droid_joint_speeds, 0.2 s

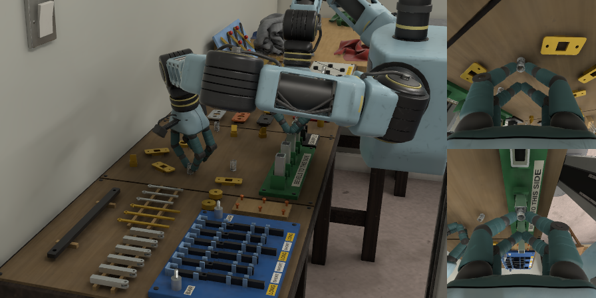R joints 127 38 -107 138 -65 62 92, 279 -37 98, 0 22 -97, -100 0 0, 9, tips 18 -13 131, 19 12 131, -19 7 129, -19 -5 128. L joints 103 26 -107 90 -67 73 28, 472 42 29, -11 -19 -97, 87 -50 0, 8, tips 19 11 131, 19 -13 131, -19 -6 128, -19 5 128. Torso joints 585. Base. Camera 90 1297 573, 23 -90 -37, -97 -26 2

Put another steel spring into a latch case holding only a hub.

[0.00, 0.00, 0.00, 0.00, 0.00, 0.00, 0.00, 0.89, 0.000, -0.034, 0.006, 0.000, 0.038, 0.009, 0.000, 0.027, 0.006, 0.000, -0.031, 0.006, 0.00, 0.00, 0.00, 0.00, 0.00, 0.00, 0.00, 1.00, 0.000, 0.000, 0.000, 0.000, 0.000, 0.000, 0.000, 0.000, 0.000, 0.000, 0.000, 0.000, 0.000, 0.000, 0.000, 0.00]
